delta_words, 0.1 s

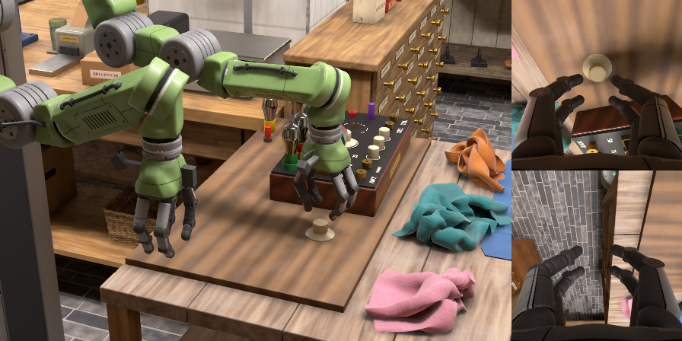R -143 653 1125, 0 100 0, 37 0 93, 40, tips 18 -28 146, 18 28 146, -18 28 146, -18 -28 146. L 135 748 1416, 4 100 6, -80 0 60, 40, tips 19 28 147, 18 -28 147, -18 -28 146, -18 28 147. Base. Camera 821, 0 43 90, 100 0 0

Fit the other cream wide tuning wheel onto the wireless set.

R right 0 open 1t500500500i500500500m500500500r500500500 L down 2 tipaway 0 open 1t500500500i500500500m500500500r500500500 B500500500
